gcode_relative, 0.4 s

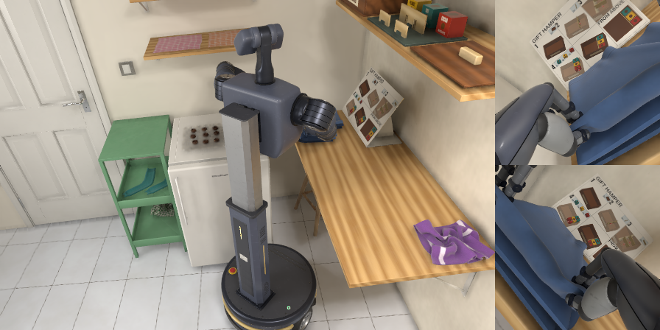R 498 93 65, 27 -26 -93, 85 -38 35, 3, tips 17 31 123, 21 49 125, 4 48 126, -12 47 122, -28 49 109. L 640 233 64, 27 -27 -93, -60 70 -38, 4, tips 17 -29 124, 21 -48 125, 6 -49 126, -13 -48 122, -27 -49 109. Base. Camera -978 -822 1103, 59 55 -59, 64 -77 -7

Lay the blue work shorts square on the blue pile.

T1 G91 G1 X3.3 Y6.4 Z-0.2 A0.0 B0.0 C0.0 S0.0
T2 G91 G1 X3.3 Y5.5 Z0.5 A0.0 B0.0 C0.0 S0.0
